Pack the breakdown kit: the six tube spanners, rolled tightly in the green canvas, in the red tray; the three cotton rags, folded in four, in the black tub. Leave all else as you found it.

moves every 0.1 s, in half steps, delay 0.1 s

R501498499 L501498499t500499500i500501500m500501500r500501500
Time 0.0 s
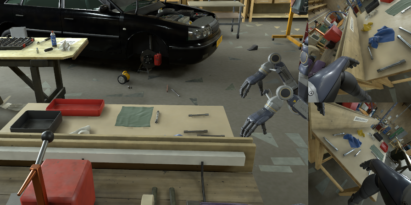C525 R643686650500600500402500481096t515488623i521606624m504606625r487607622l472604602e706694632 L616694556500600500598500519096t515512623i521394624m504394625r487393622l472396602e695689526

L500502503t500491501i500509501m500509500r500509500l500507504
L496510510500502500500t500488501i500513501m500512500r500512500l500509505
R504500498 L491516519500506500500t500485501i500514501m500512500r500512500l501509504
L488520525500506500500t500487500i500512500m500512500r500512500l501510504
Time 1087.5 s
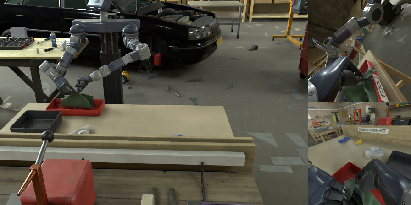C525 R365701713563575521532500405000t514541625i519554626m504551625r487547622l472549610e319696797 L369711732457585470590539482000t509457625i517450625m506455563r490457556l478458551e482653768

hold
hold
L502498504
hold
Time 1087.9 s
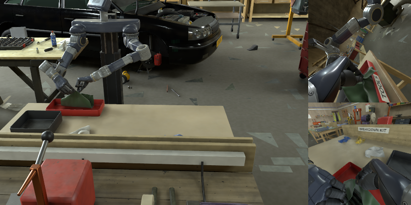C525 R365701713563575521532500405000t514541625i519554626m504551625r487547622l472549610e319696797 L369711732456585470590540482000t509457625i517450625m506455563r490457556l478458551e482653768

hold
hold
hold
hold
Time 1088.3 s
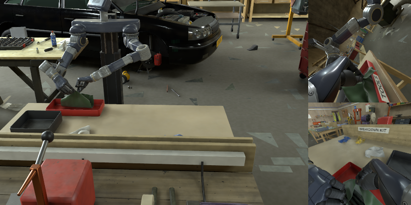C525 R365701713563575521532500405000t514541625i519554626m504551625r487547622l472549610e319696797 L369711732456585470590540482000t509457625i517450625m506455563r490457556l478458551e482653768

hold
hold
hold
hold
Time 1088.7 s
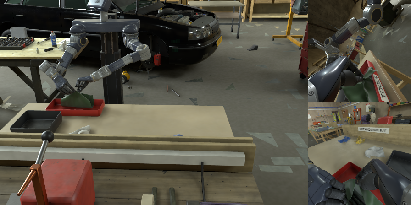C525 R365701713563575521532500405000t514541625i519554626m504551625r487547622l472549610e319696797 L369711732456585470590540482000t509457625i517450625m506455563r490457556l478458551e482653768

hold
hold
hold
R503500506 L502500504497498500500
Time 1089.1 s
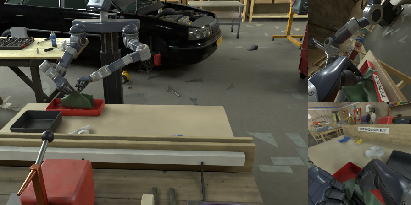C525 R365701713563575521532500405000t514541625i519554626m504551625r487547622l472549610e319696797 L369711732456585470590540482000t509457625i517450625m506455563r490457556l478458551e482653768

R503502508500500497500 L503504508493496499500
R502504507 L502508510489496498500
R502502504 L500510508489496498500
R502502504 L502512507486494498500
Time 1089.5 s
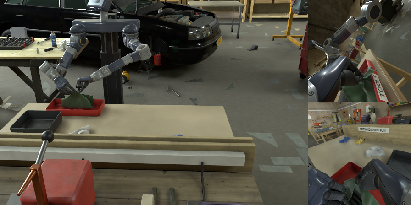C525 R366702714564574521532500405000t514541625i519554626m504551625r487547622l472549610e319698798 L369713733458583464591538482000t509457625i517450625m506455563r490457556l478458551e482652768

L502510507484494499500
R501500501 L500510506484494499500
L500512506484494496500
L499512504484496496500
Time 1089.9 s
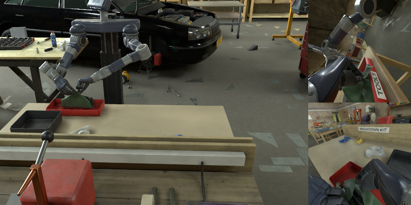C525 R366702714564574521532500405000t514541625i519554626m504551625r487547622l472549610e319698798 L369716733461579452592534482000t510457625i517450625m506455563r490457556l478458551e481651767

R501498501 L500512503484496499500
L501512501484494499500
R501498499 L501510499486494498500
R500498497 L500508494490496499500
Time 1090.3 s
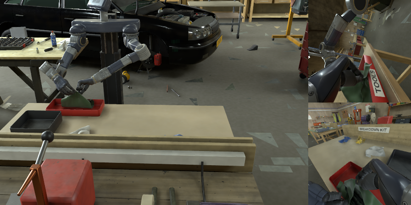C525 R366702714564574521532500405000t514541625i519554626m504551625r487547622l472549610e320698798 L369718733464573442593531482000t510457625i517450625m506455563r490457556l478458551e480652767

R500500497 L500508492493498499500
R501500499 L500508489496500499500
R501498499 L500506489496500499500
R501498499 L500504489496498499500
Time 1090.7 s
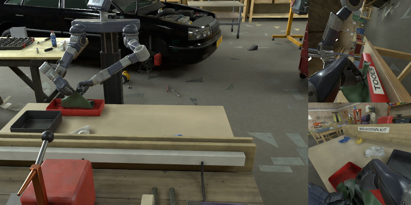C525 R365703713564574521532500405000t514541625i519554626m504551625r487547622l472549610e320697797 L368720730465571439594529481000t510457625i517450625m506455563r490457556l478458551e479655767

R501498499 L501504490497498497500
R501498499 L501504493497500497500
L501502496
hold
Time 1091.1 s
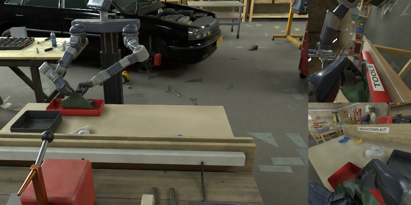C525 R365703712564574521532500405000t514541625i519554626m504551625r487547622l472549610e320697797 L368721728467571438594527481000t510457625i517450625m506455563r490457556l478458551e478655766

L501498501
hold
hold
R500498500 L499500499
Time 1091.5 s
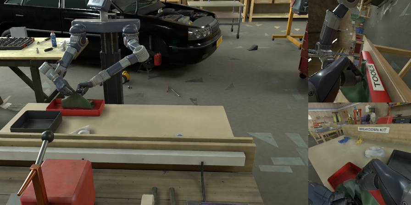C525 R366703712564574521532500405000t514541625i519554626m504551625r487547622l472549610e320697797 L368721728467571438594527481000t510457625i517450625m506455563r490457556l478458551e478655766

R501498499e493492496 L500500494499498499500
R501498496e494492495 L500502492
L498502490496500499500
R500498497 L498502490496500499500
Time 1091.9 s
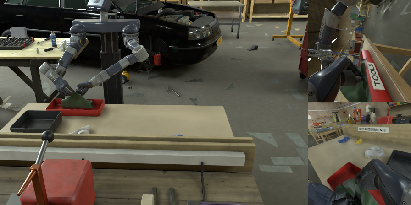C525 R365703711564574521532500405000t514541625i519554626m504551625r487547622l472549610e319696796 L368722726468570436595526481000t510457625i517450625m506455563r490457556l478458551e476655766

R501498496 L500502489497500497500
R501498496499500501500 L500502489
R501498496 L501502487499498499500
R500500497 L501502487497498497500
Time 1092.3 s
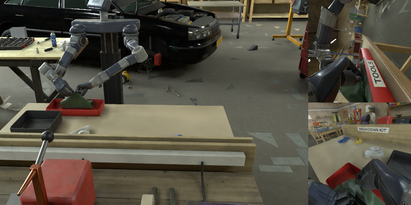C525 R365703710563574521532500405000t514541625i519554626m504551625r487547622l472549610e319695795 L368723723469570435595525481000t510457625i517450625m506455563r490457556l478458551e475656766

R500500497 L500502489
R500498497 L500502489500500497500
R503498497 L500502489500500497500
R501500499 L500500489
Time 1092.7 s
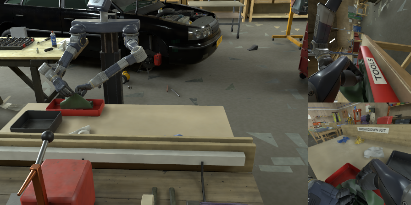C525 R365703708563574521532500405000t514541625i519554626m504551625r487547622l472549610e319694794 L367724720471570435596522481000t510457625i517450625m506455563r490457556l478458551e473655765

R500500497 L501500490499500499500
L501500493
L501500496
L501500499499500499500
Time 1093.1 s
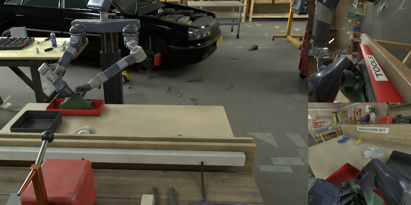C525 R365704708563574521532500405000t514541625i519554626m504551625r487547622l472549610e320694794 L367724718471570435596522481000t510457625i517450625m506455563r490457556l478458551e473656765

hold
L500498503500500500500
hold
hold
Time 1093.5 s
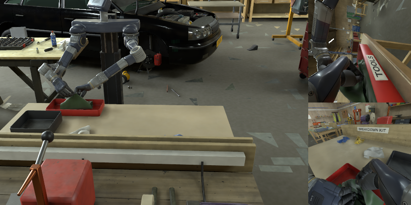C525 R365704708563574521532500405000t514541625i519554626m504551625r487547622l472549610e320694794 L367724718472570435596521481000t510457625i517450625m506455563r490457556l478458551e472655765

hold
hold
hold
R502498507 L502498504
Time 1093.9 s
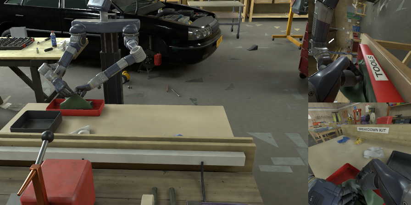C525 R365704708563574521532500405000t514541625i519554626m504551625r487547622l472549610e320694794 L367724718471570435596521481000t510457625i517450625m506455563r490457556l478458551e472655765

R502498510 L503498508
R501498514 L502496513
R502496518 L502496515
R502496518 L501496517
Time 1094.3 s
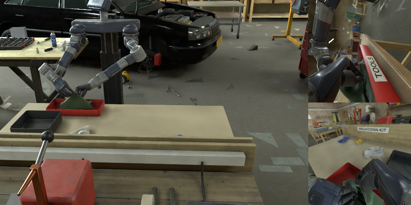C525 R365703710563574521532500405000t514541625i519554626m504551625r487547622l472549610e319696796 L368724720471570435596521481000t510457625i517450625m506455563r490457556l478458551e473654765

R504498517 L503494514
R504498517501500499500 L502496515501500499500
R502498518 L502496515
R502498518 L501494517
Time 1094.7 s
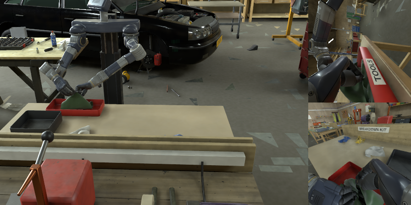C525 R366703714564574521532500405000t514541625i519554626m504551625r487547622l472549610e319698798 L368723723472571435596521481000t510457625i517450625m506455563r490457556l478458551e472651765

R502498518 L502496518
R504498520 L504496517
R504498520 L502496515e499488499
R502498518 L502496515e497492497
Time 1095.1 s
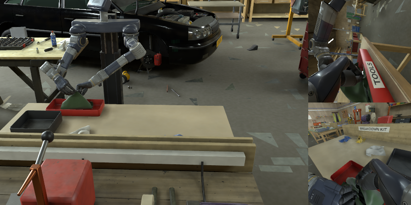C525 R366703718564574521532500405000t514541625i519554626m504551625r487547622l472549610e319700801 L368722726472571435596521481000t510457625i517450625m506455563r490457556l478458551e472648765

R502498515 L502496515e500494500
R502498513 L503498511e500496500
R502498510 L502498507
hold
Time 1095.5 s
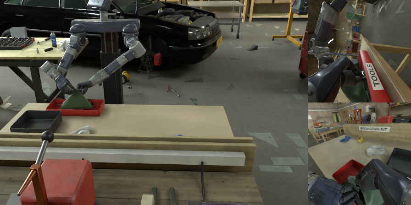C525 R366703720564574521532500405000t514541625i519554626m504551625r487547622l472549610e319701803 L368722728472571435596521481000t510457625i517450625m506455563r490457556l478458551e472647765

hold
hold
hold
hold
hold
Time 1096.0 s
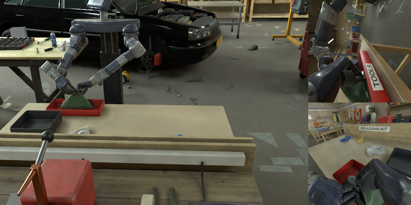C525 R366703720564574521532500405000t514541625i519554626m504551625r487547622l472549610e319701803 L368722728472571435596521481000t510457625i517450625m506455563r490457556l478458551e472646765

hold
R501498501 L502494504501502501500
R501496499 L502490507506502503500
R501496496 L503488508507502504500
R501496496 L503486508507502504500
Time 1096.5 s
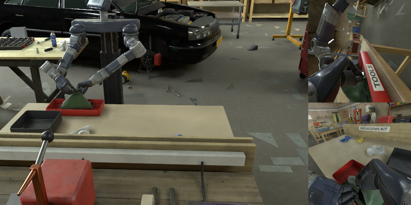C525 R366703719564574521532500405000t514541625i519554626m504551625r487547622l472549610e319700802 L368721729470573438595523481000t510457625i517450625m506455563r490457556l478458551e474647765

R503498494500500503500 L503486508509502505500
R501498493 L503484508509504505500
R500498494 L502484510512504505500
R501496496 L502484507513504504500
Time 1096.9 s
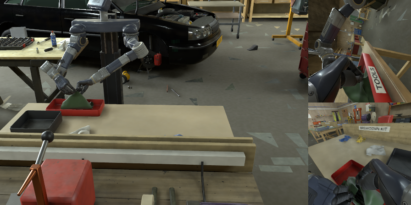C525 R366703717563575522532501405000t514541625i519554626m504551625r487547622l472549610e319699800 L368718731466576444594528480000t510457625i517450625m506455563r490457556l478458551e477648766

R501496496 L503484506513504504500
R500498494 L503482506514504505500
R501498496 L503482506514504505500
R501496496 L502482504514506505500
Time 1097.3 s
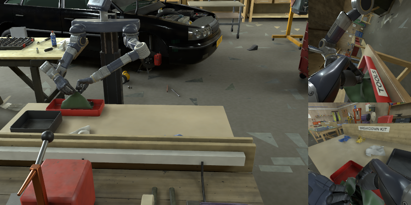C525 R366703716563575522532501405000t514541625i519554626m504551625r487547622l472549610e319698799 L369715732462580453593532481000t510457625i517450625m506455563r490457556l478458551e480650767

R500496497 L502482504514506505500
R500496497 L503484506513504504500
R501498499 L502488504509502502500
R503498500 L502492504506502503500
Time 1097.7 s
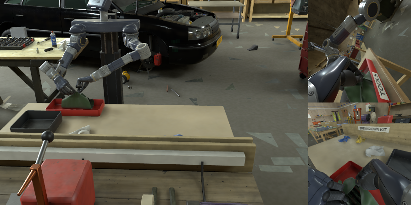C525 R365703714563575522532501405000t514541625i519554626m504551625r487547622l472549610e319697798 L369712732459583462591537481000t510457625i517450625m506455563r490457556l478458551e482651768

R501498501 L502494504
hold
hold
hold
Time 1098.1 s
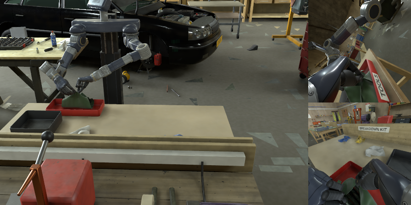C525 R366703714563575522532501405000t514541625i519554626m504551625r487547622l472549610e319697798 L369712733458583464591538481000t510457625i517450625m506455563r490457556l478458551e482651768

hold
hold
hold
hold
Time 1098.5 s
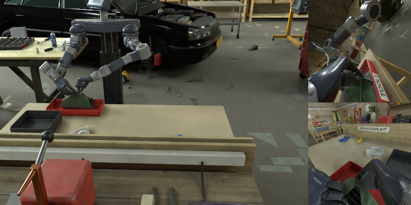C525 R366703714563575522532501405000t514541625i519554626m504551625r487547622l472549610e319697798 L369712733458583464591538481000t510457625i517450625m506455563r490457556l478458551e482651768

hold
hold
hold
R501500499 L500498500499500499500
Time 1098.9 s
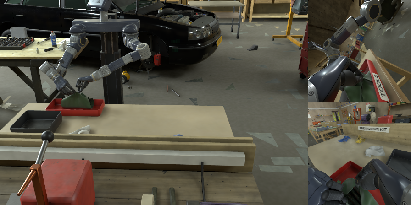C525 R366703714563575522532501405000t514541625i519554626m504551625r487547622l472549610e319697798 L369712733458583464591538481000t510457625i517450625m506455563r490457556l478458551e482651768

R500502494 L500500497497498497500
R500504492499500499500 L500502494497498497500
R500506489 L500504492494498497500
R501504487 L500504489493498496500
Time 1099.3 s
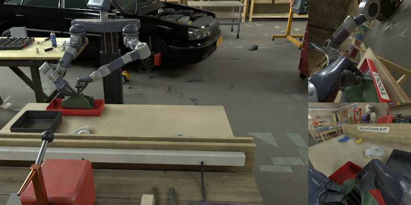C525 R365704712563574521532500405000t514541625i519554626m504551625r487547622l472549610e320697797 L368713731460583461592535481000t510457625i517450625m506455563r490457556l478458551e481650767

R501504487 L500504489491498498500
R501502487 L500504489490496499500
R500502489 L499504486490496499500
R500502489 L499502486490498499500
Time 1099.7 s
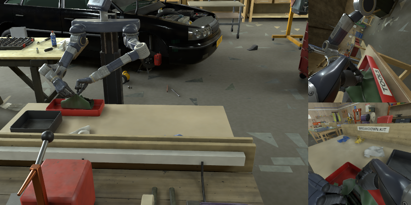C525 R365705709563574521532500405000t514541625i519554626m504551625r487547622l472549610e320695795 L368714728463581455593532481000t510457625i517450625m506455563r490457556l478458551e479650767

R501502490 L499502486489496498500
R501502490 L500504489489496498500
R500502492 L500506489490498499500
R500502492 L500506489491498498500
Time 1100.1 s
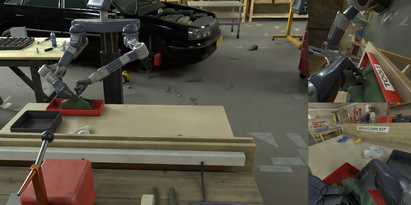C525 R365706706563574521532500405000t514541625i519554626m504551625r487547622l472549610e321693793 L368715724465578448594529481000t510457625i517450625m506455563r490457556l478458551e478650766

R500502492 L500506489491496498500
R500502492 L500508489491496498500
R501502493 L500510489491498498500
R503500494 L501510490491498498500
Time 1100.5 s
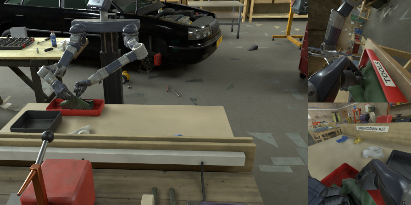C525 R365707704563574521532500405000t514541625i519554626m504551625r487547622l472549610e322692792 L368717721468575442595526481000t510457625i517450625m506455563r490457556l478458551e475651766

R501502496 L501510490491498498500
R501502496 L501512490491498498500
R501500496 L500512492493498499500
R500500497 L498512493494498497500
